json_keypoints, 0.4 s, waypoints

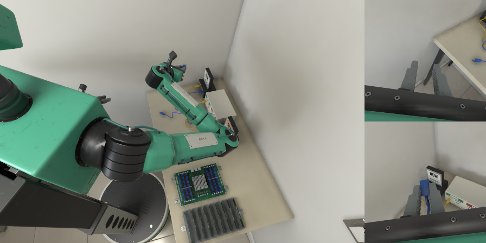R 606 -196 396, 87 -20 -45, -23 -97 0, 16. L 425 207 192, 81 -14 -57, -17 -99 0, 27. Base. Camera -34 -439 1019, 49 18 -85, 36 -93 0
{"right": {"points": [501.8, -171.5, 450.1, 610.1, -178.2, 395.9, 602.1, -213.0, 395.9]}, "left": {"points": [327.4, 224.0, 259.6, 420.8, 184.0, 191.6, 428.7, 230.1, 191.5]}, "base": [0.0, 0.0, 0.000]}

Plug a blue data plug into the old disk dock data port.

{"right": {"points": [463.1, -230.8, 340.1, 554.9, -266.7, 270.9, 545.7, -284.5, 270.9]}, "left": {"points": [327.3, 223.8, 259.7, 420.8, 183.9, 191.6, 428.6, 230.0, 191.5]}}
